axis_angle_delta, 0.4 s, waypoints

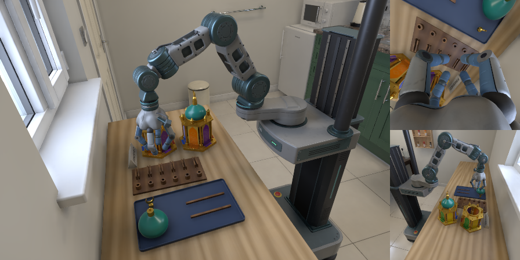R 625 22 189, 2 1 -100, 94 -33 1, 42, tips 0 -30 157, 30 0 157, 0 30 157, -30 0 157. Base. Camera 664 800 730, -20 -82 -54, -96 28 -7

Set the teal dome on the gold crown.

position: 4.9 14.2 -2.8; rotation: -0.05 0.03 1.00 15.0; thumb: 0.0 0.0 0.0; index: 0.0 0.0 0.0; middle: 0.0 0.1 0.0; ring: 0.0 0.0 0.0
base: 0.0 0.0 0.0
